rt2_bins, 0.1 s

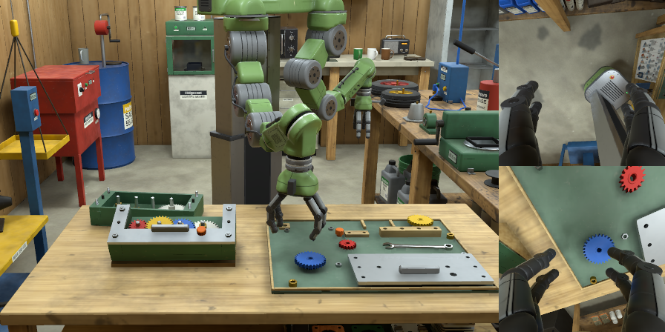R 542 -478 961, -1 -1 -100, 92 38 -1, 77, tips 18 -47 147, 18 47 147, -18 47 146, -18 -46 147. L 71 467 944, 0 0 -100, 65 -76 0, 126, tips 18 74 147, 18 -74 147, -18 -74 147, -18 74 147. Base. Camera 1312 -1377 1498, -68 66 -31, 70 72 0

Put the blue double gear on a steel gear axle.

0 136 131 122 128 128 128 98 128 128 128 128 128 128 128 128 128 128 128 128 128 128 128 128 128 128 0 128 128 128 128 128 128 128 128 128 128 128 128 128 128 128
